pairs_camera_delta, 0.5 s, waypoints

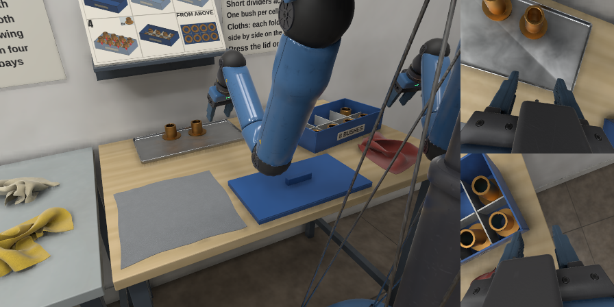R 604 -189 1119, -7 54 84, 97 -15 18, 48. L -41 -137 1078, -21 57 79, 85 -28 44, 59. Base. Camera 500, -5 -88 -47

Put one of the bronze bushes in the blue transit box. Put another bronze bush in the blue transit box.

R: position x=+31 y=+7 z=-7 rotation rx=+0.2 ry=+5.1 rz=+2.2 | L: position x=-136 y=+19 z=+19 rotation rx=-0.4 ry=-2.6 rz=-1.0 grip=+3 | base forward=+0 left=+0 turn_left=+0.0
